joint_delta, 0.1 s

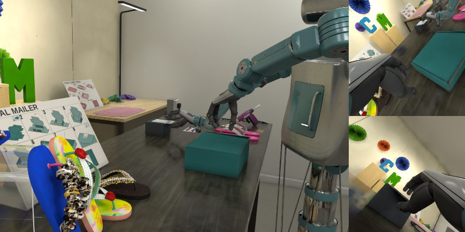R joints 57 56 -116 54 -47 -64 168, 541 -615 976, 75 -39 -53, 47 -25 85, 34, tips 15 22 125, 21 71 125, 4 71 125. L joints 111 36 -119 111 82 -32 35, 444 60 1114, -9 -9 -99, -67 74 0, 40, tips 15 -19 125, 21 -74 125, 4 -74 125. Torso joints 439. Base. Camera 756 1074 1337, -13 -97 -19, -99 13 4

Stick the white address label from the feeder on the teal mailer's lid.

R500501500503501499498496t500504500i500497500m500497500 L500500500500500500499499t500500500i500500500m500500500 B500500500
